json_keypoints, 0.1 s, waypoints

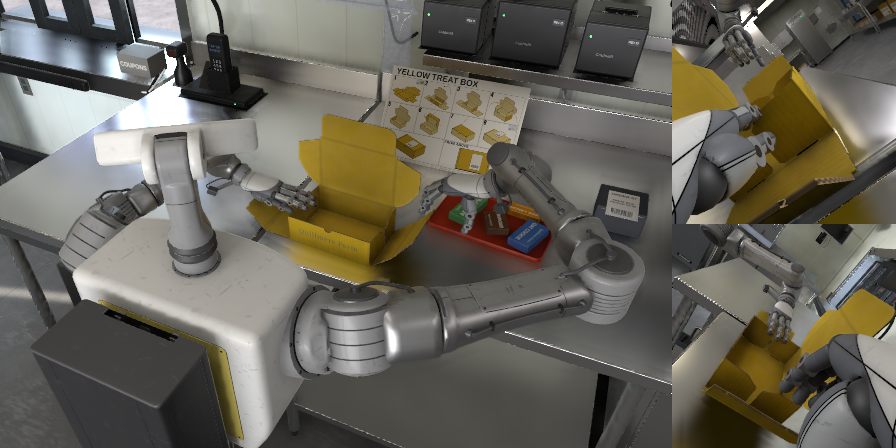R 640 -214 154, 4 25 -97, 12 96 25, 87, tips 10 -2 133, 24 103 136, 6 100 135, -11 101 131. L 657 238 1, 7 -42 -90, -2 91 -42, 39, tips 30 -105 101, 29 -155 105, 5 -166 110, -19 -155 106. Base. Camera -410 -446 973, 70 34 -62, 43 -90 -1
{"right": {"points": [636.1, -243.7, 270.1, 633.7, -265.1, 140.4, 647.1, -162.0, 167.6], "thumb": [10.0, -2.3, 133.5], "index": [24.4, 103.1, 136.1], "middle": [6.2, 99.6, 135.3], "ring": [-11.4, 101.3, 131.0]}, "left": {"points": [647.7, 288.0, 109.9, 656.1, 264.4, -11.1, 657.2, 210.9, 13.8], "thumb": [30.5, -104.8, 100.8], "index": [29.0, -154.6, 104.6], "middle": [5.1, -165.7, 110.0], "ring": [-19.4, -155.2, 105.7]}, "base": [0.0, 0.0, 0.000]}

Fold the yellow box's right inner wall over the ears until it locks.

{"right": {"points": [640.3, -276.2, 190.2, 641.5, -263.8, 63.3, 650.4, -186.4, 100.2], "thumb": [12.5, 12.0, 134.5], "index": [24.5, 93.1, 135.6], "middle": [6.2, 91.9, 135.3], "ring": [-11.4, 87.0, 131.2]}, "left": {"points": [648.8, 281.3, 98.0, 654.4, 259.2, -21.9, 655.6, 217.6, -5.8], "thumb": [30.2, -104.9, 100.8], "index": [36.5, -143.4, 115.2], "middle": [5.0, -165.3, 111.0], "ring": [-26.3, -141.7, 117.6]}, "base": [-0.2, 0.7, 0.000]}
